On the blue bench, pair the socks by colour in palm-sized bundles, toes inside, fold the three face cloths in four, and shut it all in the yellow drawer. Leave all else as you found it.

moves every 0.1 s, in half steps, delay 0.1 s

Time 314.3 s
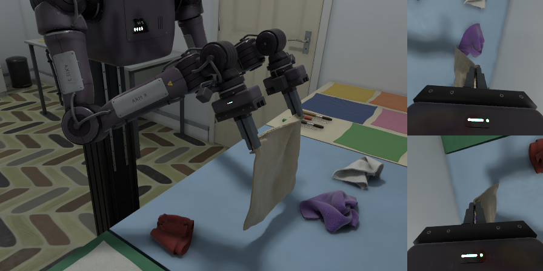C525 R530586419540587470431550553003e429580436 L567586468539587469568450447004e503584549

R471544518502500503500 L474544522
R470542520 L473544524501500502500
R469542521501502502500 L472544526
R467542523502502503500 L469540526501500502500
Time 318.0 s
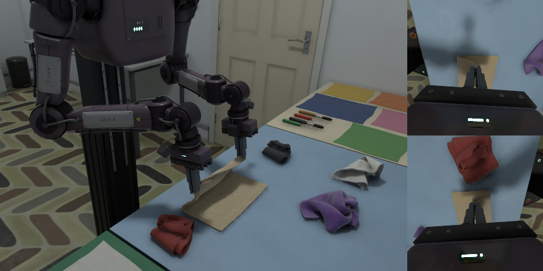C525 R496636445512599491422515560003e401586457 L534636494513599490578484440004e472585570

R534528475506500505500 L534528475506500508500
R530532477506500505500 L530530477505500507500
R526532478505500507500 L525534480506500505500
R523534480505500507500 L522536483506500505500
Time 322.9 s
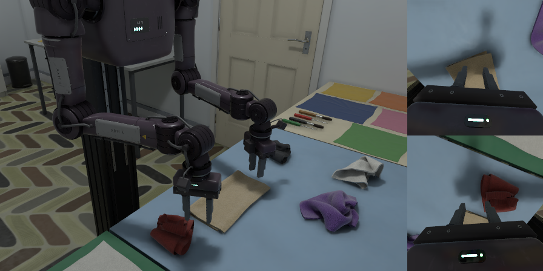C525 R497639419504600494402505521045e413587459 L544644483500600500540500408037e483587551

R481492472496470501500 L488500503500534500500
R483492475496470501504 L489500505500532500500
R484492477494470499500 L491502504499532498500
R485492479494472499500 L491502504500534500500
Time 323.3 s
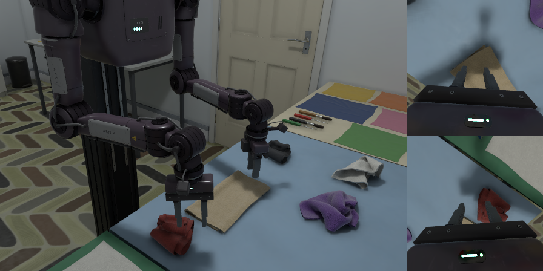C525 R494637412506599491400505497049e411587460 L542644484500600500515500401040e482587552

R486492480494472499500 L491502504500534500503
R489494481494470499504 L491502504498534501500
R489496483494470499500 L492502503500534500500
R490494485496470498500 L494502502500532500500
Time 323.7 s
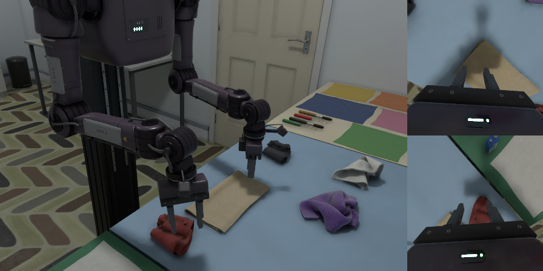C525 R491636407509599489404506474053e409587461 L540645485500600500488500401042e480587553

R492494488496472498500 L495504503500532500500
R492496491494472499504 L495504503500534500500
R493496493494470499500 L495504503500534500500
R495496493494470499500 L497504502500532500500
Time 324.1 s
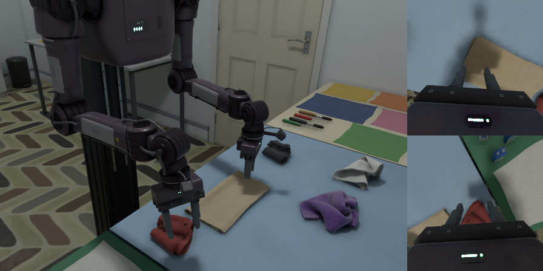C525 R489635404513598488412505453057e409587464 L539646485500600500463500407043e480587554

R498498497494470499500 L497506502500532500500
R497498499496474501500 L498510501500530500500
R498498501497484499500 L498526501500520500500
R498500501500494500503 L500542500
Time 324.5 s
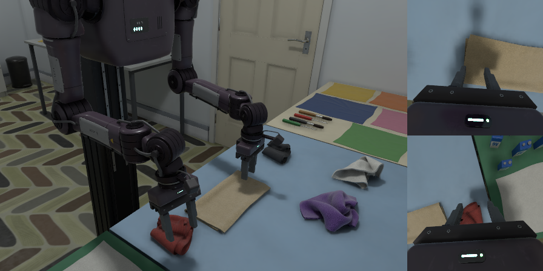C525 R488634403516598487425504434057e409587466 L538647485500600500441500419043e480587554

R498500501500500500500 L498538501
L499524503
L498512501
L498508501
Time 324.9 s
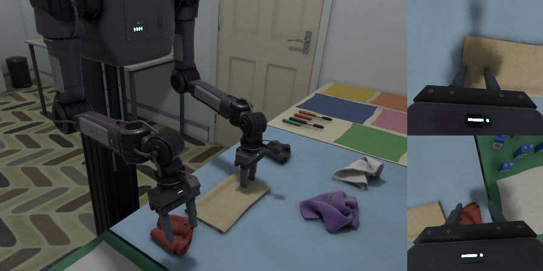C525 R488635403516598487426504432060e409587466 L539655485500600500439500421043e483587554

hold
L498508501
hold
hold
L497508502500500500494
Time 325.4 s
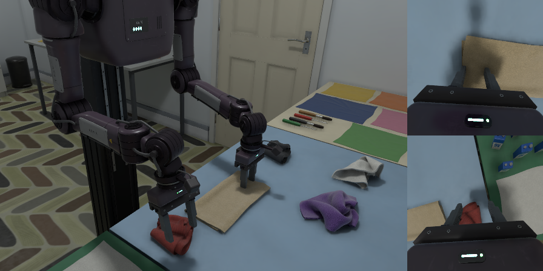C525 R488635403517598487426504432060e409587466 L539655485500600500439500421043e483587554

L496508501500500500490
L494508499
L494508499498500501490
L494508499
L496508501500500500490
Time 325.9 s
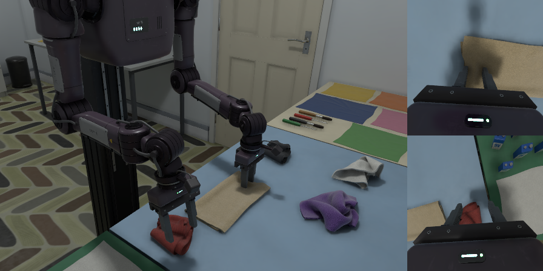C525 R488635403517598487426504432060e409587466 L538655484500600499439499421033e483587554

R499498503 L494508499
L494508502501500502490
L494508502501500502490
L494508502500500500494
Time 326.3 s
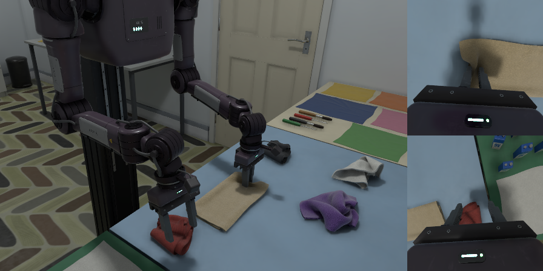C525 R488634403517598487426504432060e409587466 L538655483500600499439500421015e483587554

L494508502
L493508500501500502494
L493508500501500502494
L493510500500500500495
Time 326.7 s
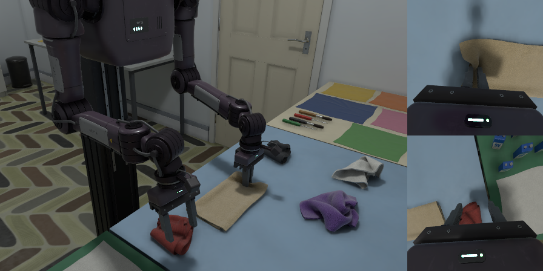C525 R488634403517598487426504432060e409587466 L538655483500600500439500421009e483587554

L493510500500500500495
hold
hold
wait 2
Le509500499
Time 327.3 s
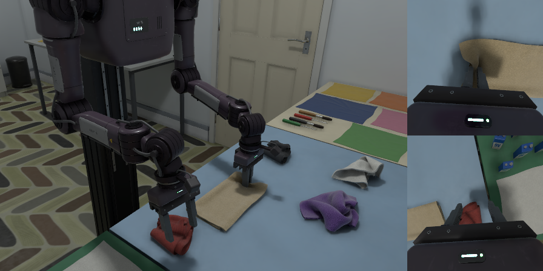C525 R488634403517598487426504432060e409587466 L538655483501600499439500421009e483587554

L493510500e516500499
Le521498498
Le522498497
Le525498498
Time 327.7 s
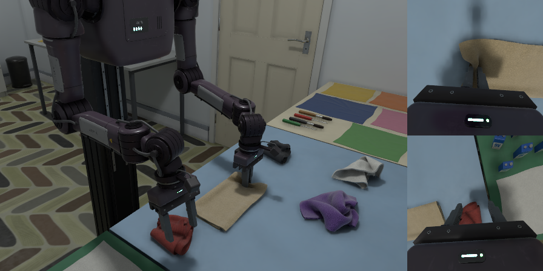C525 R488634403517598487426504432060e409587466 L537655483501600499439500421009e486587554

Le529498497
Le532496497
Le535494498
Le538492498
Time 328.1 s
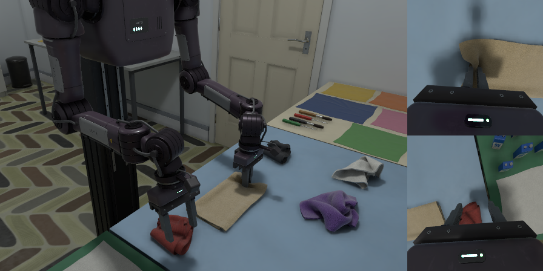C525 R488634403517598487426504432060e409587466 L537655483501600499439500421009e491586554

Le542492501
Le547490502
Le550486502
Le553482503
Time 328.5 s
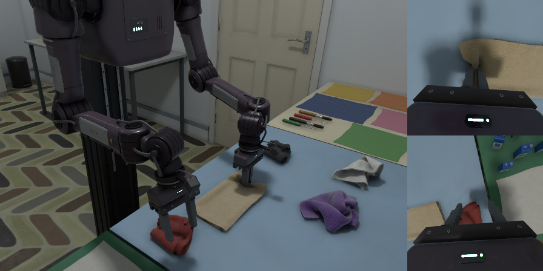C525 R488634403517598487426504432060e409587466 L537655483501600499439500421009e500585554

Le555480506
L495508503e555478506
Le555476506
Le556472503
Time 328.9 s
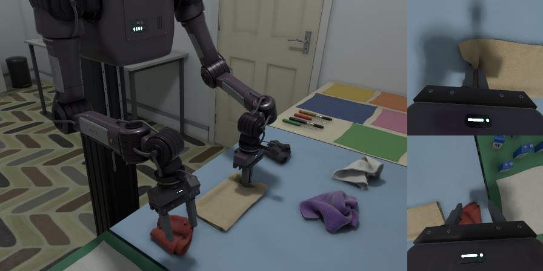C525 R488634403517598487426504432060e409587466 L537655483501600499439500421009e511581556

Le553470500
Le550468499
Le548466496
Le546466493
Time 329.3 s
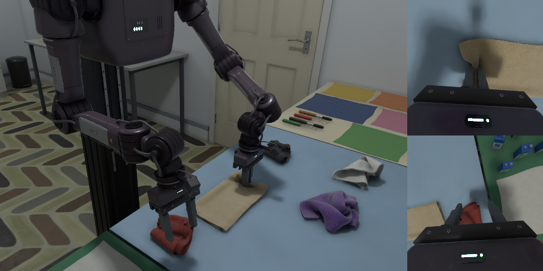C525 R488634403517598487426504432060e409587466 L537655483501600499439500421009e523574556

Le544466490
Le543464488
Le539462486
Le536462482
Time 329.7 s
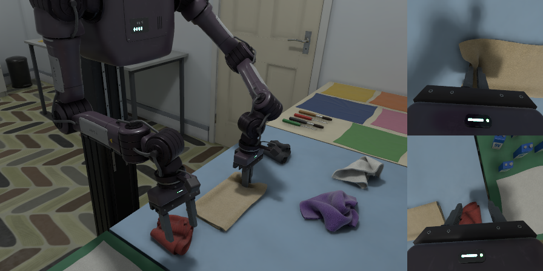C525 R488634403516598487426504432060e409587466 L537655483501600499439500421009e533566555

L492500498e530468480
L488486493e518480480
L485474489502500499500
L483468485503500498500
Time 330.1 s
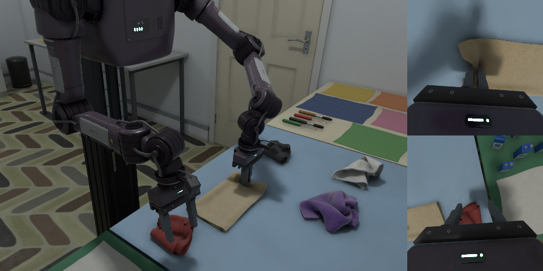C525 R489635403516598487426504433060e409587466 L536653482500600500439500421008e539559552

L483466482
L483468482502500499500
L482470481503500498500e502490467
L481470476503500498500e508482458
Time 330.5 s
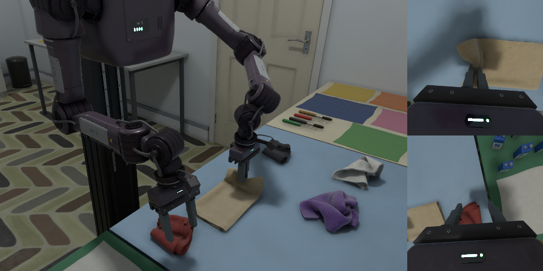C525 R488634403517598487426504433060e409587466 L533646478502600502439502421008e540558548

L480470475503500498500e510478454
L476470475505500497500e504482453
L475470474e496488455
L475474471503500498500e496484452
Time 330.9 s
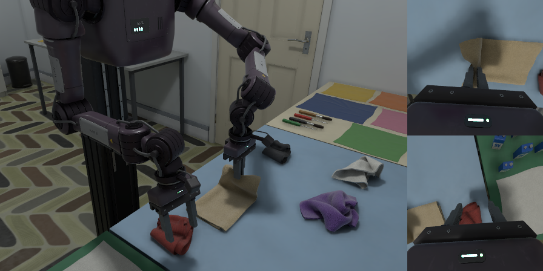C525 R488634403516598487426504432060e409587466 L528640472504600504439506421008e541554539

L475480471505500497500e497476446
L475486471505500497500e496476445
L474492469505500497500e489480445
L471500469505500497500e479488444
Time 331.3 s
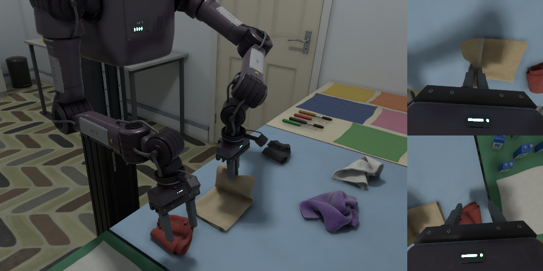C525 R488635403516598487426504433060e409587466 L523636465506600507439509421008e541550529

L470508467504500495500e472496444
L469516465504500495500
L472520466504500495500
L473522468505500497500
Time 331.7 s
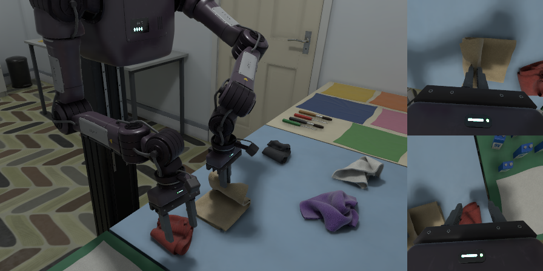C525 R488634403517598487426504433060e409587466 L517638457509599511439514422008e535549517

L475526471505500497500
L476532475
L477538477501500497500
L481544479502500496500
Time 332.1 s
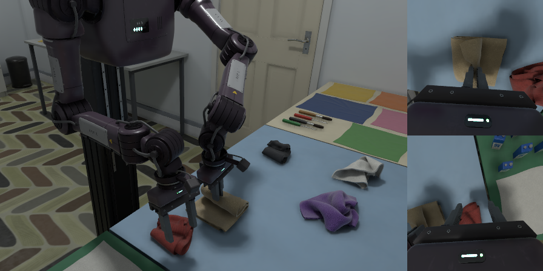C525 R488635403517598487426504432060e409587466 L511645450510598514440517422008e525551507

L488534486
L494512495
hold
L501500504
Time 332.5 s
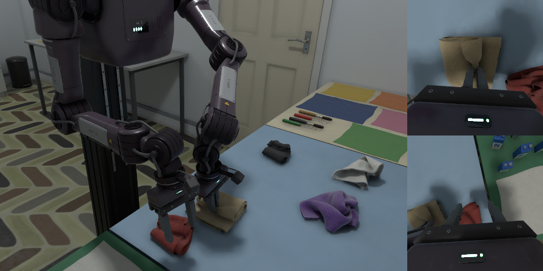C525 R488635403517598487426504432060e409587466 L509651447512598515440519422008e517552501

L501500504500500500510
L499500503
L499500503500500500512
hold
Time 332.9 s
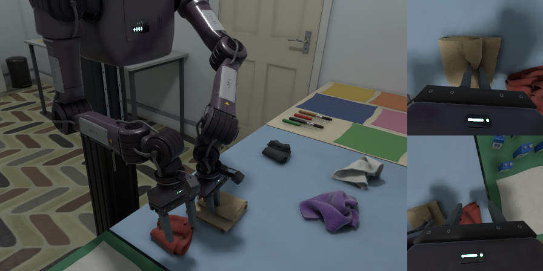C525 R488635403517598487426504433060e409587466 L509651447512598515440519422020e517552501

L501498504500500500510
L502496506
L502494506500500500503
L503484505496500501500
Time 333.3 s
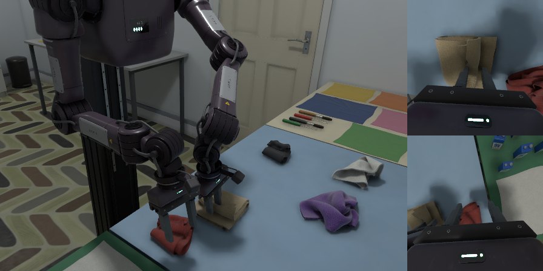C525 R488635403517598487426504432060e409587466 L509651447512598515440519422033e518552501

L506470505493500500503
L513458508490500500500
L517454508490500500504
L521460510490500500500
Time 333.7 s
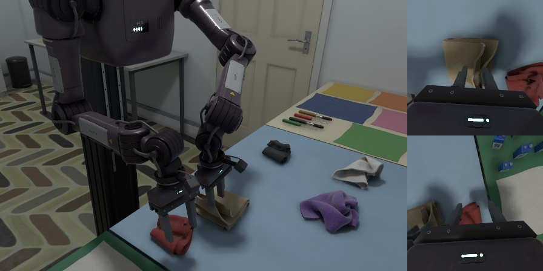C525 R488635403517598487426504432060e409587466 L512644448512599509440515421040e524551506

L524472510488502501503
L532482515488502501500e540488538
L541484518489500498504
L549486522489500498500
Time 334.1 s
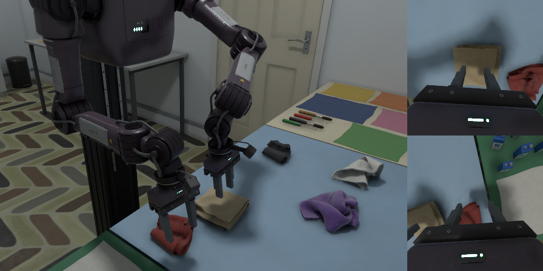C525 R488635403517598487426504432060e409587466 L518638450512599501439508421047e534549514

L556488525487500499503
L561492526487500499500
L566494530489502498500
L550496524492502498500
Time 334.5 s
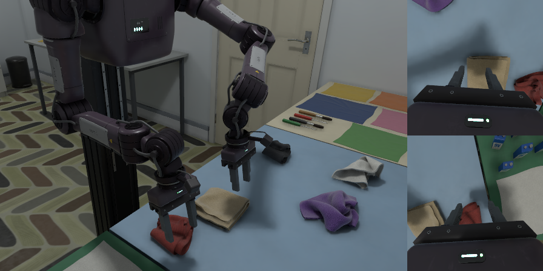C525 R488635403517598487426504432060e409587466 L531636455514599492439502421050e542547527

L520498511
hold
hold
hold
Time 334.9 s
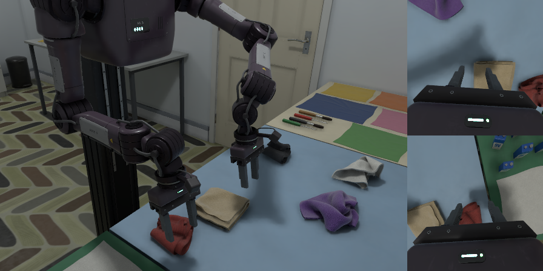C525 R488634403516598487426504432060e409587466 L536636458514598489439500421050e545546534

hold
B501501500
L499498503 B504508500
B510519500
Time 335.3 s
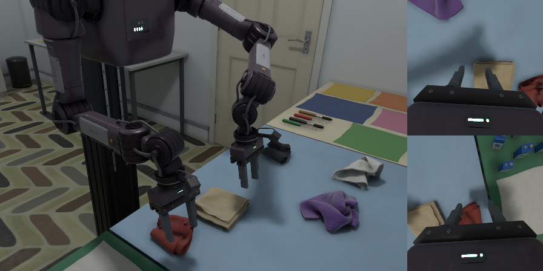C525 R489634403517598487426504432060e409587466 L536636458514598489439500421050e545546534

B516531500
B521541500
B525549500
B527552500
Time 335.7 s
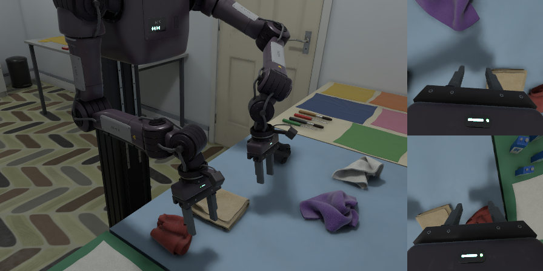C525 R504635410517598487426504432060e422587472 L551636465514598489439500421050e558546540

B527552499
L493496497500500500500 B525549499
B522542500
L496498501 B517533500
